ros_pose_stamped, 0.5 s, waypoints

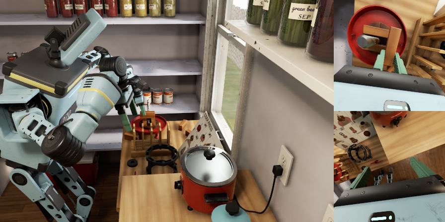R 443 -234 490, 26 0 -97, 0 -100 0, 110. L 380 438 169, 25 3 -97, 15 -99 1, 25. Base. Camera 638 -1146 1004, -6 89 -46, 100 8 1
right_pose: {position: {x: 0.4428, y: -0.2338, z: 0.4903}, orientation: {x: 0.991, y: 0.001, z: 0.130, w: 0.000}}
right_gripper: {position: 0.1100}
left_pose: {position: {x: 0.3802, y: 0.4376, z: 0.1689}, orientation: {x: -0.989, y: -0.077, z: -0.128, w: 0.004}}
left_gripper: {position: 0.0251}
base: {forward: 0.0000, left: 0.0000, turn_left: 0.000}

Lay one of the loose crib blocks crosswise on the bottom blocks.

right_pose: {position: {x: 0.4428, y: -0.2343, z: 0.4902}, orientation: {x: 0.991, y: 0.001, z: 0.130, w: 0.000}}
left_pose: {position: {x: 0.3796, y: 0.4394, z: 0.1683}, orientation: {x: -0.988, y: -0.082, z: -0.128, w: 0.005}}
left_gripper: {position: 0.0161}
